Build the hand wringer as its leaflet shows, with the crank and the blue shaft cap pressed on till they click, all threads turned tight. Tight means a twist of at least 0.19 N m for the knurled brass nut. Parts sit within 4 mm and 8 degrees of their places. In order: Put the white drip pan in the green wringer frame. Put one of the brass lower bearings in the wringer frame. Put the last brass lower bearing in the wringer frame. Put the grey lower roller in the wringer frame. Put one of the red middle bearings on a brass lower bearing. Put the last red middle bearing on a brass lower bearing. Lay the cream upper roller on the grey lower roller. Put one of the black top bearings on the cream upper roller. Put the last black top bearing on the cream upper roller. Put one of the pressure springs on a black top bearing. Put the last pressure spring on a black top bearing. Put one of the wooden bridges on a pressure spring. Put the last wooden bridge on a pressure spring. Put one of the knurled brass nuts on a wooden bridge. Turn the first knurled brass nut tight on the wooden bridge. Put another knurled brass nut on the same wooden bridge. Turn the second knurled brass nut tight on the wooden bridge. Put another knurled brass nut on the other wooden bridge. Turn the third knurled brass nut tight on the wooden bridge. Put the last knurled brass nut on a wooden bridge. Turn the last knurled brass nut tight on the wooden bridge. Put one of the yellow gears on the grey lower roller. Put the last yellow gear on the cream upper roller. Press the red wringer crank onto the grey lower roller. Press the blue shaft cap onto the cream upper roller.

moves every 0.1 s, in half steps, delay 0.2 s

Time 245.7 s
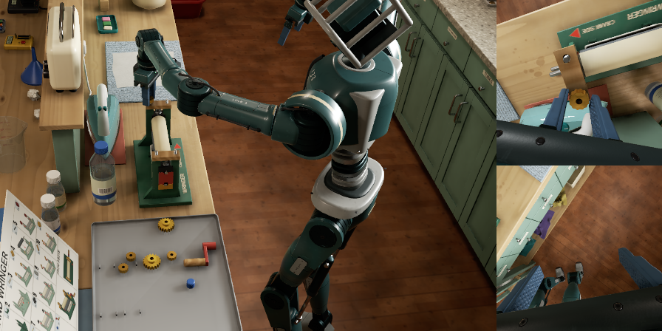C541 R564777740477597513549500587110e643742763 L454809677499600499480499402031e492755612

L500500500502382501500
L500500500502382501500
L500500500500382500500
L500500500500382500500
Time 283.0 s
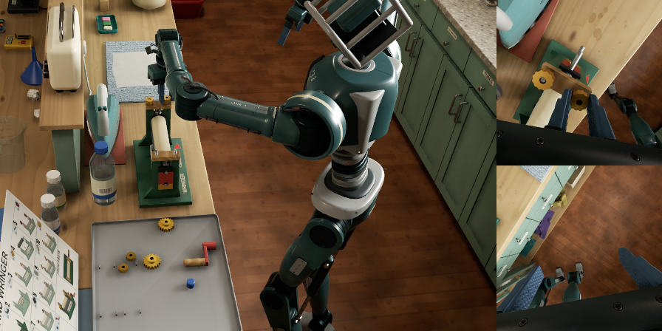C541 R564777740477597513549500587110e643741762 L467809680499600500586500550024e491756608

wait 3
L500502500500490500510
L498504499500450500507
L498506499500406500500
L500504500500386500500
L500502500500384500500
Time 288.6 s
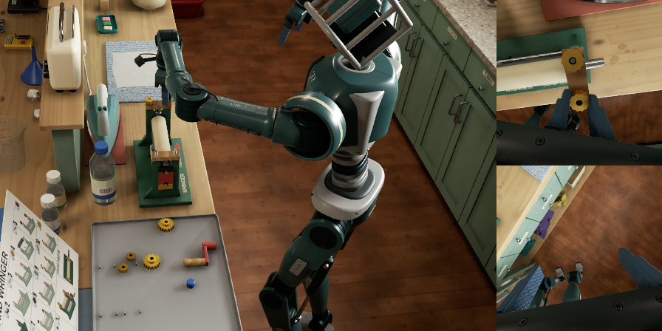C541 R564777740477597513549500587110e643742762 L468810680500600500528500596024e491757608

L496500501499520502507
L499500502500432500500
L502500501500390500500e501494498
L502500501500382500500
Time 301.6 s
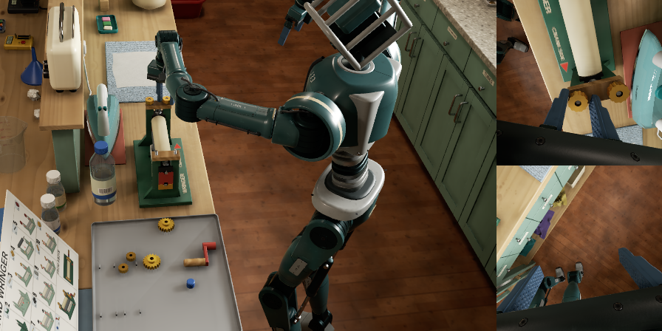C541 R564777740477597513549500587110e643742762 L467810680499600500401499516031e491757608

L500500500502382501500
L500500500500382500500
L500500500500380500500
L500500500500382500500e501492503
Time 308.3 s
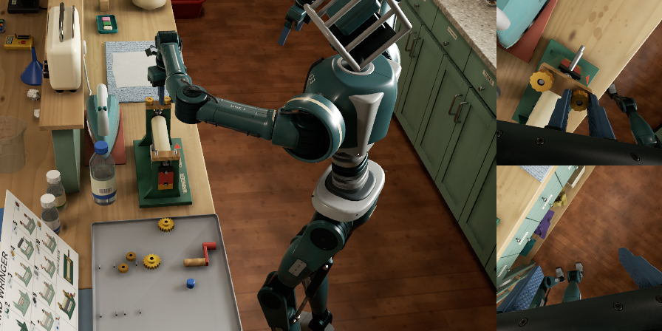C541 R564777740477597513549500587110e643743762 L467811680500600500586500550024e491758608

L497498501499388502500
L500500500502388501500
L500500500502388501500
L500500500500388500500
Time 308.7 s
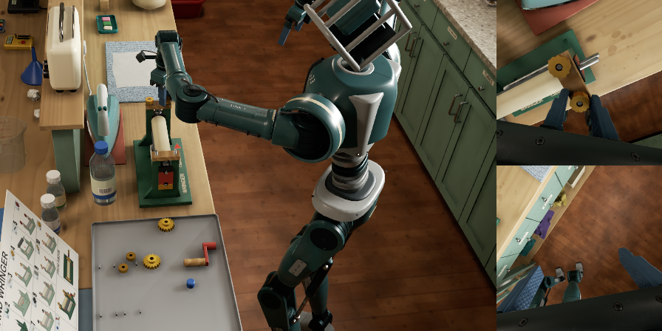C541 R564777740477597513549500587110e643743762 L467810680499600499538501593031e491758609

L500500500500388500500
L500500500502388501500
L500500500502388501500
L500500500502388501500
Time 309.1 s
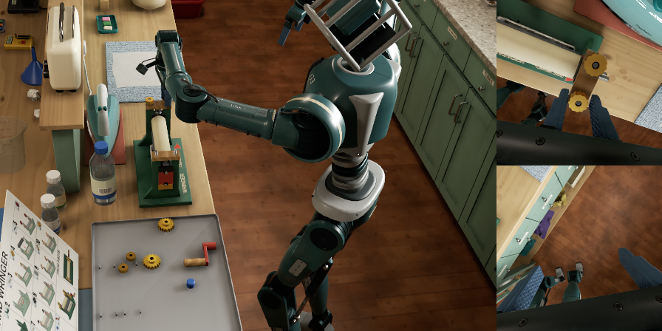C541 R564777740477597513549500587110e643743762 L467810680499600499456500590031e491758609

L500500500502388501500
L500500500502388501500
L500500500500388500500
L500500500501388498500
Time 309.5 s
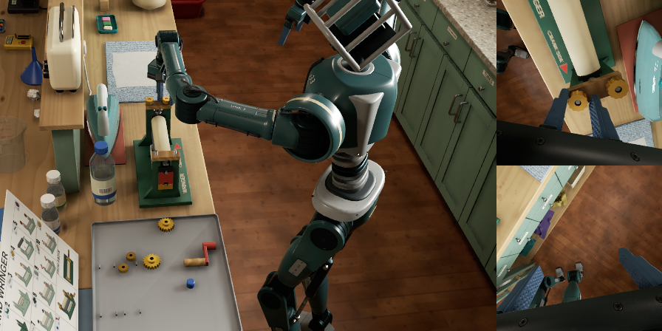C541 R564777740477597513549500587110e643743762 L467810680499600500404499528031e491758608

L500500500502388501500
L500500500502388501500
L500500500500388500500
L500500500500386500500
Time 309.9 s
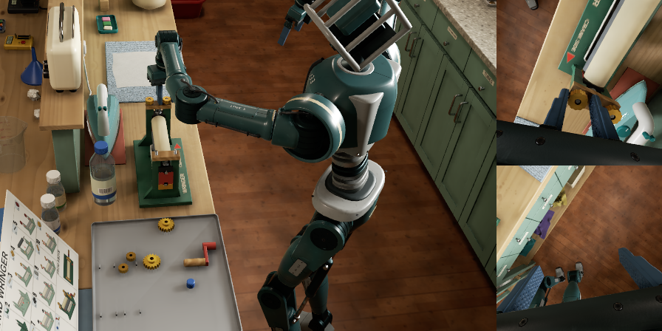C541 R564777740477597513549500587110e643743762 L467810680499600500415499448031e491758608

L502500501500388500500
L500500500502396501500
L500500500502434501500
L501500498500476500500
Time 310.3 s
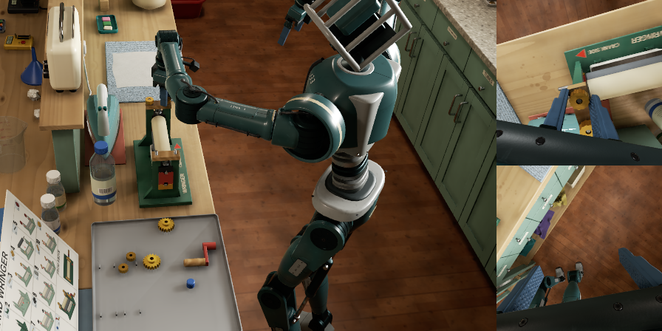C541 R564777740477597513549500587110e643743762 L467810680499600500481500402031e491759609

hold
L500500500
L500500500500506500485
L500500500500534500500
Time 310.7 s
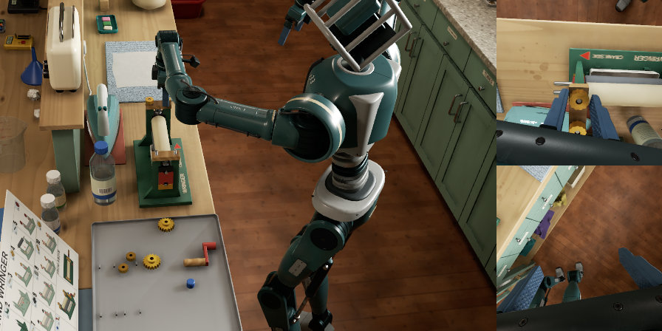C541 R564777740477597513549500587110e643743762 L467810680499600500501500400031e491759608

L500500500500562500500
L500500500498576499500
L501500498498578499500
L500500500500470500500
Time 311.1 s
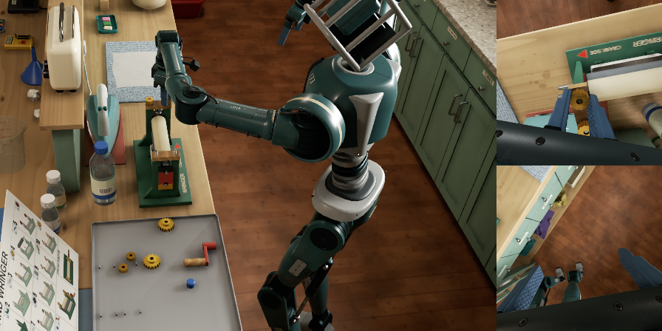C541 R564777740477597513549500587110e643743762 L467810680499600500471500404024e491759608

hold
hold
hold
hold
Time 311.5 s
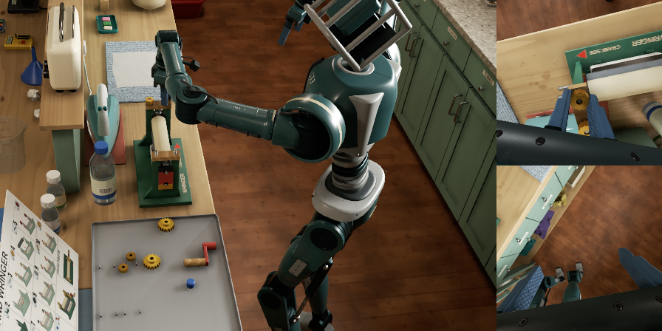C541 R564777740477597513549500587110e643743762 L467810680499600500476500403024e491759609

L498500499502514501500
L500500500502526501500
L500500500500532500500
L500500500500532500500
L498500499500520500500
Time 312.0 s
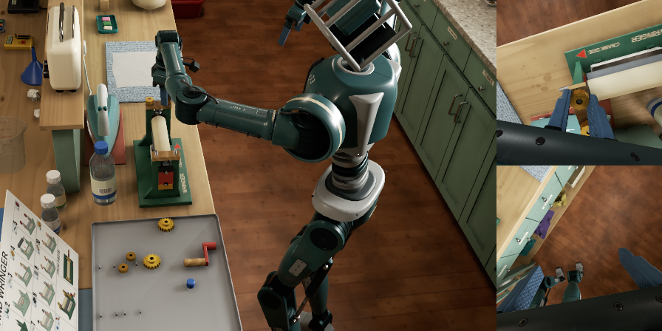C541 R564777740477597513549500587110e643743762 L467810680499600500467500405024e491759608

hold
hold
L500500500500502500490
hold
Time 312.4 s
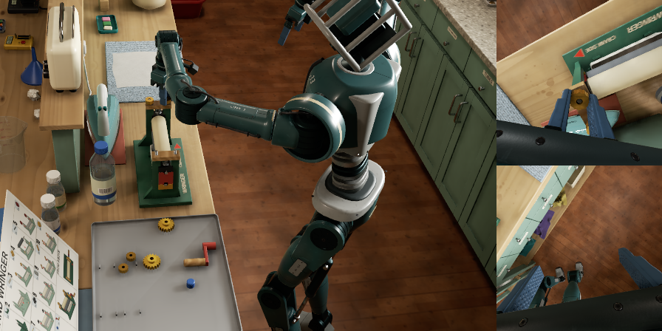C541 R564777740477597513549500587110e643743762 L467810680499600500454500411024e491759608

L501500498499508502500
L501500498499520502500
L501500498500530500500
L499500497498534499500
L498500499498528499500
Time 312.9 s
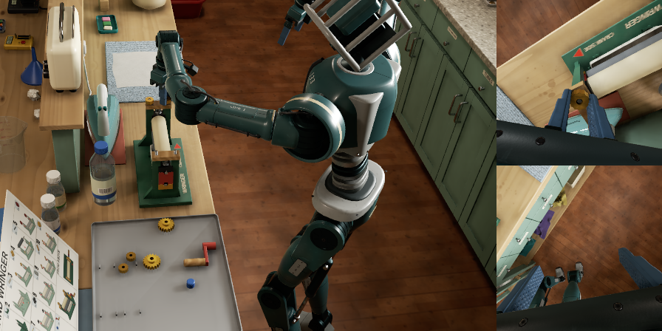C541 R564777741477597513549500587110e643743762 L467810680499600501446500416024e491759608

hold
hold
hold
L499500497500502500510
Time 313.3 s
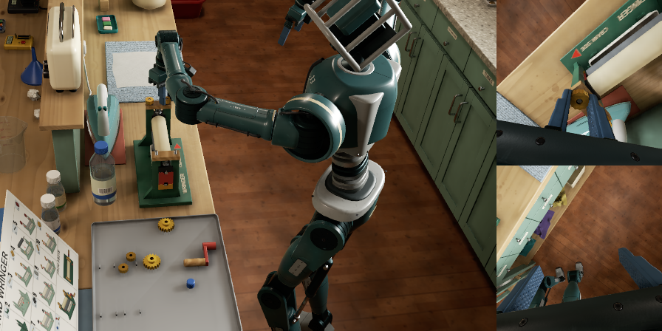C541 R564777740477597513549500587110e643743762 L467810680499600500435500424024e491759608

hold
hold
L502500501500502500500
L502492501
L500478500
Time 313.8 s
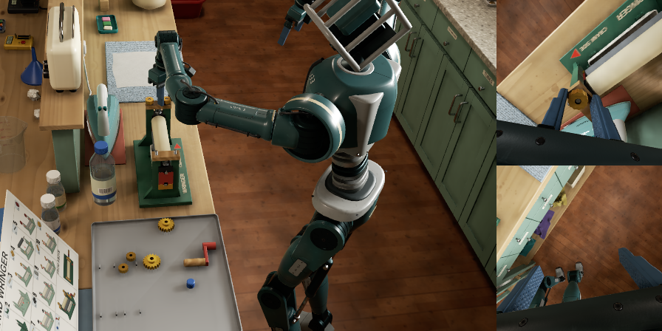C541 R564777740477597513549500587110e643743762 L467810680499600500434500425034e491759608

L499462491500498500504
L498450474500492500500
L494454445500486500500
L490470412500482500500
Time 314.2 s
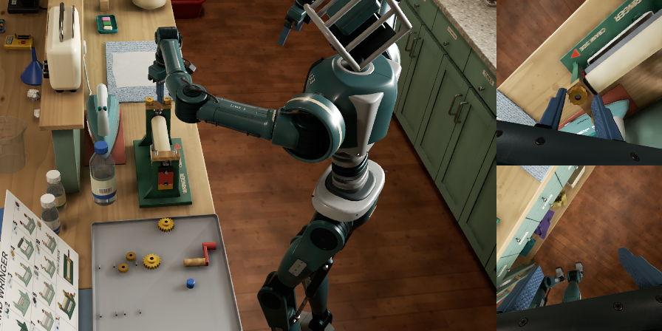C541 R564777740477597513549500587110e643743762 L467806679499600500434500425038e491757608

L488488388500480500500
L487498379500478500500
L488500375500478500500
L488500375500478500500
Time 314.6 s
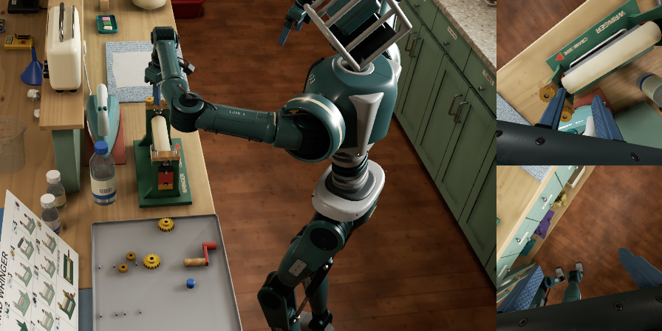C541 R564777740477597513549500587110e643743762 L465799662499600500444500417038e489754591

L488502375499478497500
L488502375499478497500
L488500375498476499500
L487500377500476500500
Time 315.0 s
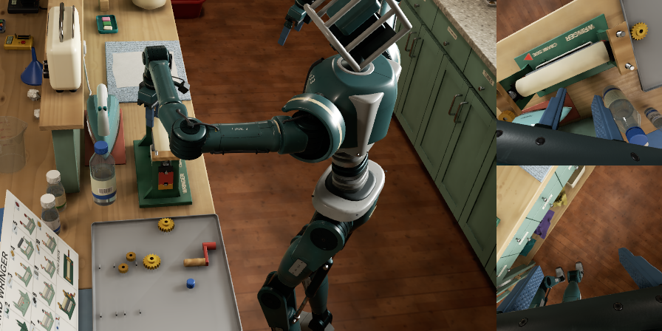C541 R564777740477597512549500587110e643743762 L462799635499600501458500409038e492756566

L487508379500478500500
L487520383498478499500
L488540392499478497500
L489560403501478498500
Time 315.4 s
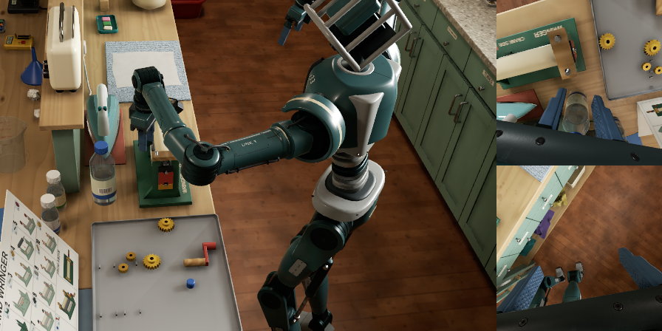C541 R564777740477597512549500587110e643743762 L459800608499600501475500403038e502758546

L489576409500478500500
L490584412500478500500
L490588412500478500500
L489586414500478500500
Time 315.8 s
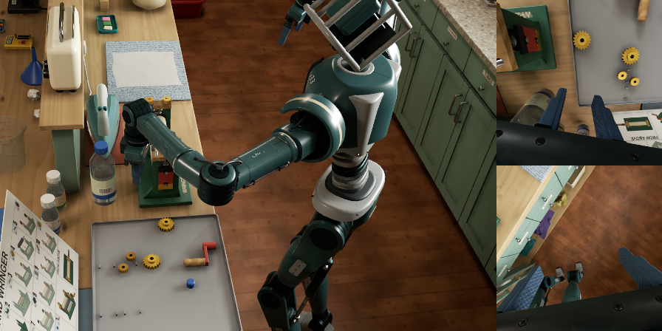C541 R564777740477597513549500587110e643743762 L457812586500600501491501400038e512760534

L489584414500478500500
L490582418500480500500
L492568432500484500500
L495548452500488500500
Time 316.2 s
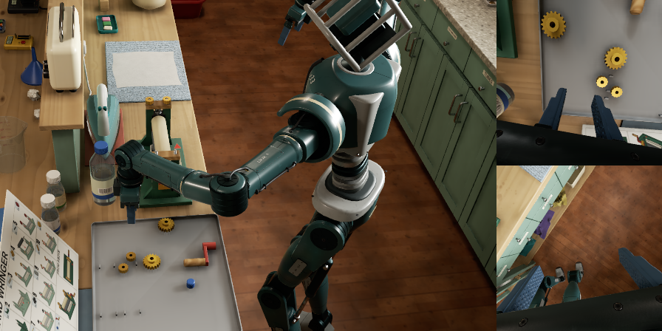C541 R564777740477597513549500587110e643743762 L455831567500600501508501400038e519762528

L497526472499492502500
L499510489
hold
L499500502
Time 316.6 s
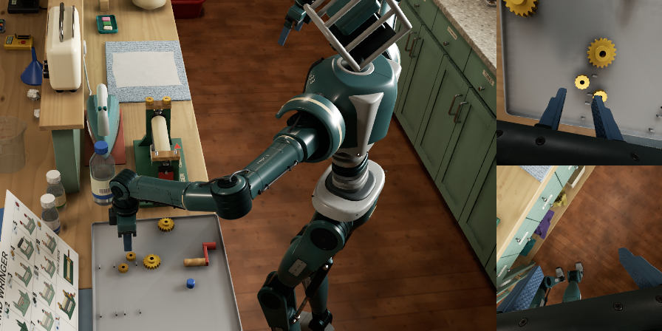C541 R564777740477597513549500587110e643743762 L454842556500600500517500402038e520763527

hold
L500504500500504500496
L502510501501510498500
L504520501501518498500
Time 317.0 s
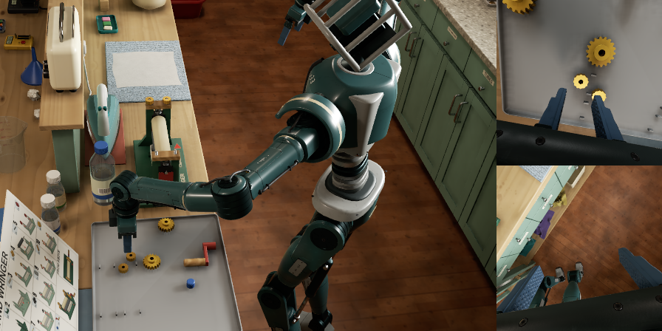C541 R564777740477597513549500587110e643743762 L454842555499600500517500402036e520763527

L506532500500526500500
L509540499500528500500
L506540500500522500500
L504536501500514500500
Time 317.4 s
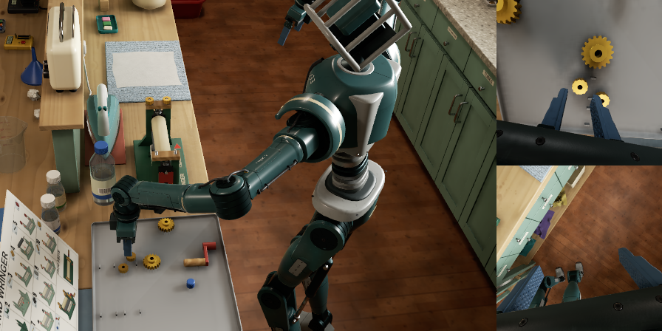C541 R564777740477597513549500587110e643743762 L455848555500600500502500400034e519764528

L502530501
L501520498500502500500
L500512500
hold
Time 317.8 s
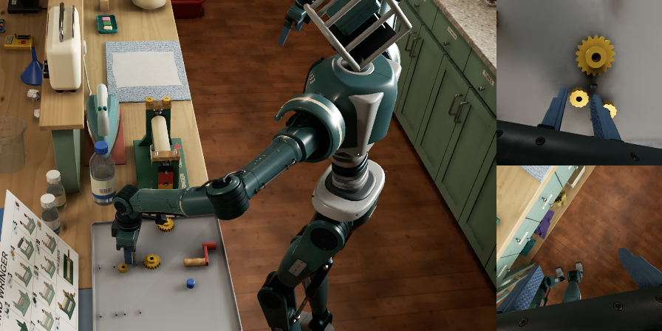C541 R564777740477597513549500587110e643743762 L456855555500600500493500400034e518765529

hold
L500500500500500500480
hold
hold
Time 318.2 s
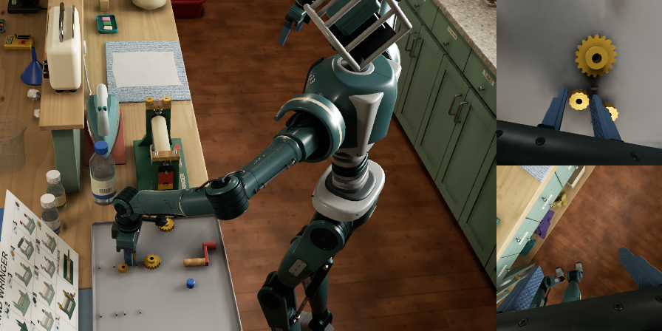C541 R564777740477597513549500587110e643743762 L456856555500600500493500400034e518766530

hold
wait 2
L500492500
L500482500
L502460507
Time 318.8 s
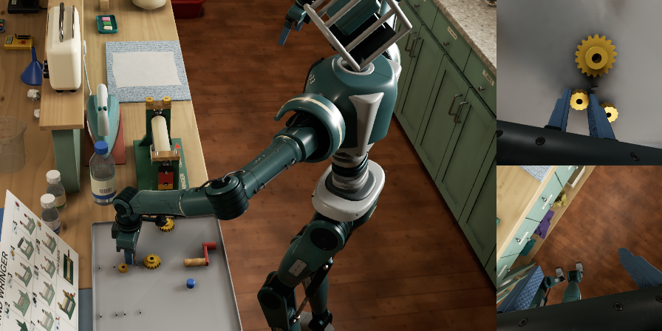C541 R564777740477597513549500587110e643743762 L456856555500600500493500400024e518766530

L502440518
L506424538498502499500
L510416556
L514414570500504500500
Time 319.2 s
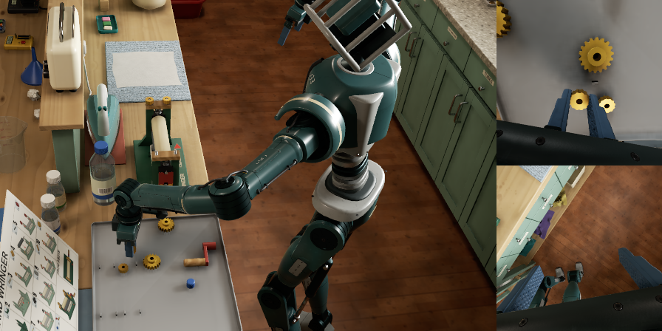C541 R564777740477597513549500587110e643743762 L456848557500600500493500400024e520764528

L515414579500504500500
Re498500499 L516416584e477490517
L514416583500504500500e471488524
L514414583500504500500e465490528
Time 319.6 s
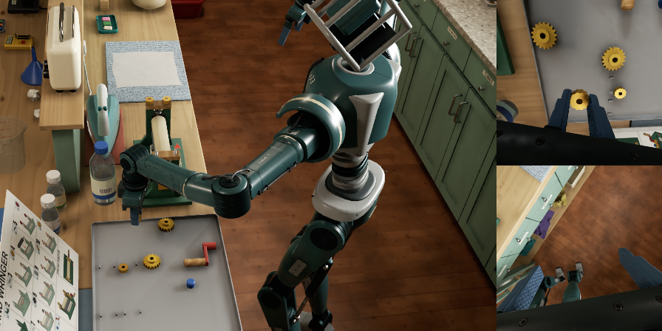C541 R564777740477597513549500587110e643743762 L459829572500600500491500400024e519762528

L516418584499504497500e460492535
L515426586e460488543
L514438589500504500500e456486548
L515462592e456490553
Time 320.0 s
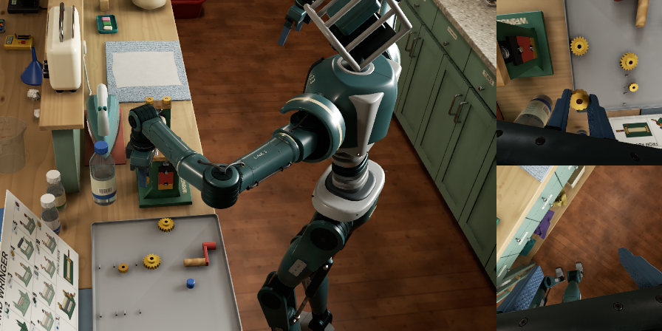C541 R564777740477597513549500587110e643743762 L462811590500600500488500401024e512760534

L516488590500504500500e461492552
L512506570
L507512547
L503510522
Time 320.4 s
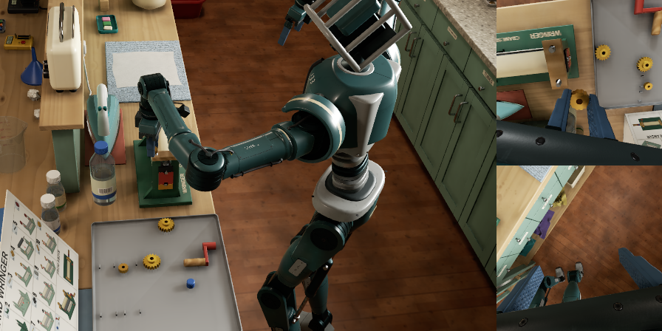C541 R564778740477597513549500587110e643743762 L465802610500600499486499401024e503757546

hold
hold
hold
hold
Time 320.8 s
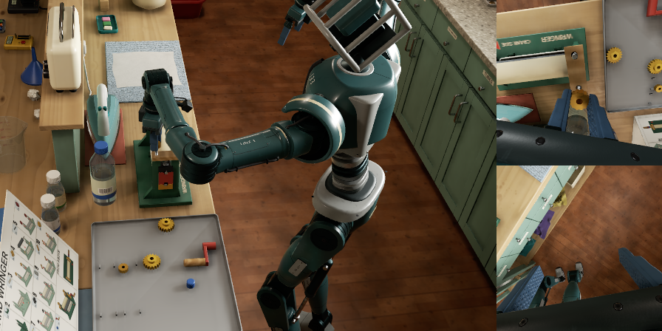C541 R564777740477597513549500587110e643743762 L466804616500600499485499401024e500757550

hold
L500502500
L498506499502502501500
L498510499
L501510498
L500512500
L500512500
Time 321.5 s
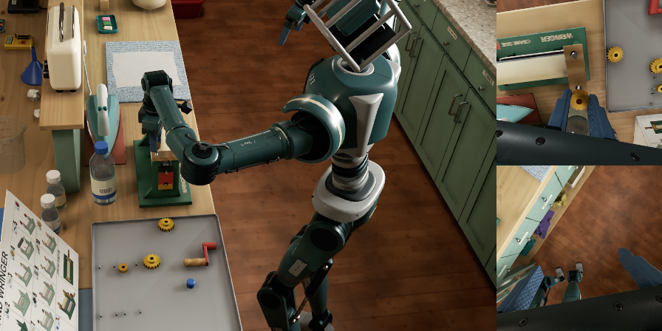C541 R564777740477597513549500587110e643743762 L466805616500600500484500401024e500758549

L500512500
L500512500
L500500500
hold
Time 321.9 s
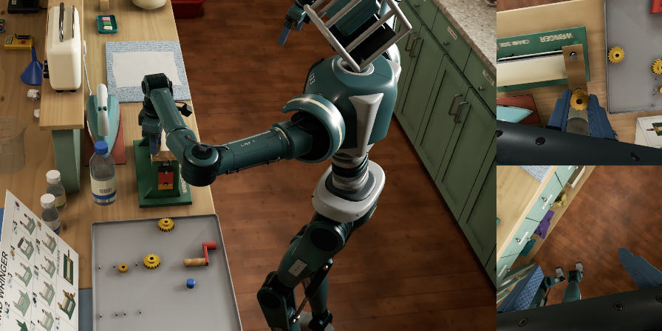C541 R564777740477597513549500587110e643743762 L466807616500600500484500401024e500759549

hold
hold
hold
hold
